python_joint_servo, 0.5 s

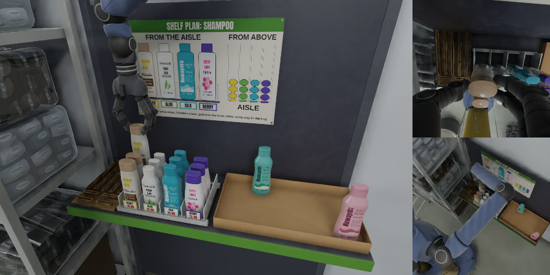R joints 110 15 -122 101 -60 13 -95, 745 6 268, 0 -1 -100, 0 -100 1, 41, tips 0 -31 176, 15 32 178, -15 31 177. Torso joints 915. Base. Camera 59 -416 605, 87 23 -45, 24 -97 -2
arm.servo_j([1.913, 0.254, -2.136, 1.765, -1.054, 0.232, -1.664])
arm.gripper.move(0.041)
arm.move_thumb(0.000, -0.031, 0.176)
arm.move_index(0.015, 0.032, 0.178)
arm.move_middle(-0.015, 0.031, 0.177)
torso.move(0.915)
base.move(0.000, 0.000, 0.000)

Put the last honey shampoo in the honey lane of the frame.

arm.servo_j([1.853, 0.248, -2.155, 1.753, -1.029, 0.177, -1.660])
arm.gripper.move(0.026)
arm.move_thumb(0.000, -0.003, 0.165)
arm.move_index(0.015, 0.007, 0.170)
arm.move_middle(-0.015, 0.008, 0.170)
